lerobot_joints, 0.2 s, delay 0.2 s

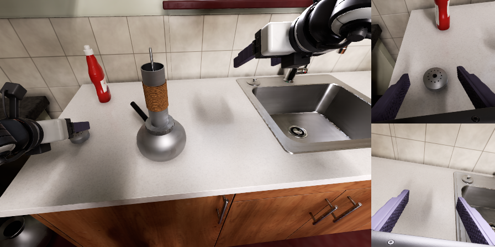R joints 115 64 -92 123 -119 77 66, 557 -279 246, 82 -6 -57, -7 -100 0, 92. L joints 59 58 -61 121 -148 74 63, 586 261 72, 79 3 -61, 4 -100 0, 92. Torso joints 350. Base. Camera 153 -16 417, 74 -14 -66, -18 -98 0
{"right_j1.pos": 115.4, "right_j2.pos": 64.0, "right_j3.pos": -91.8, "right_j4.pos": 123.4, "right_j5.pos": -118.7, "right_j6.pos": 77.3, "right_j7.pos": 66.2, "right_grip.pos": 72, "left_j1.pos": 59.2, "left_j2.pos": 57.9, "left_j3.pos": -60.6, "left_j4.pos": 121.4, "left_j5.pos": -148.2, "left_j6.pos": 74.0, "left_j7.pos": 62.7, "left_grip.pos": 72, "t1.pos": 349.8, "forward.pos": 0.0, "left.pos": 0.0, "turn_left.pos": 0.0}

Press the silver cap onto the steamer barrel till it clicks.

{"right_j1.pos": 115.4, "right_j2.pos": 64.0, "right_j3.pos": -91.8, "right_j4.pos": 123.3, "right_j5.pos": -118.7, "right_j6.pos": 77.3, "right_j7.pos": 66.2, "right_grip.pos": 72, "left_j1.pos": 58.8, "left_j2.pos": 57.5, "left_j3.pos": -60.7, "left_j4.pos": 120.8, "left_j5.pos": -148.9, "left_j6.pos": 73.6, "left_j7.pos": 63.0, "left_grip.pos": 72, "t1.pos": 349.7, "forward.pos": 0.0, "left.pos": 0.1, "turn_left.pos": 0.0}
